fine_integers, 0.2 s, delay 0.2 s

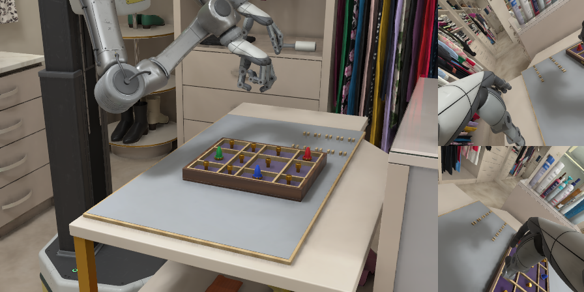R 506 -166 178, 0 0 -100, 99 -12 0, 11, tips 17 31 122, 18 70 124, 7 47 80, -11 44 71. L 476 106 242, 0 0 -100, -100 0 0, 104, tips 9 10 133, 25 -112 135, 6 -113 135, -11 -113 131. Base. Camera 701 -1606 563, -19 92 -35, 98 20 0
50605,-16567,17773,23543,20788,-21,1119,1652,3129,12202,1782,7019,12364,719,4716,7965,-1064,4366,7104,47601,10646,24161,22213,-22202,-43,10370,877,993,13308,2488,-11244,13485,650,-11262,13530,-1132,-11324,13129,0,0,0

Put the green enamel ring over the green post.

51168,-15130,16571,23543,20810,46,1091,1669,3190,12198,1761,6948,12352,716,4723,7940,-1063,4306,7027,47535,10612,24188,22211,-22206,-28,10370,877,993,13309,2488,-11243,13485,650,-11262,13530,-1132,-11324,13129,-3,1,2
